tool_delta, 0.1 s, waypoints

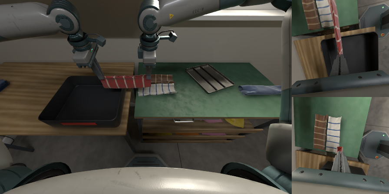R 14 339 401, 0 99 14, 0 14 -99, 3. L -236 339 402, 1 99 14, -1 14 -99, 3. Base. Head 0 52. Camera 553, 0 79 61, 100 0 0

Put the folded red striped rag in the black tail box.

R403490500498500500497 L402491501497500500498 E501500
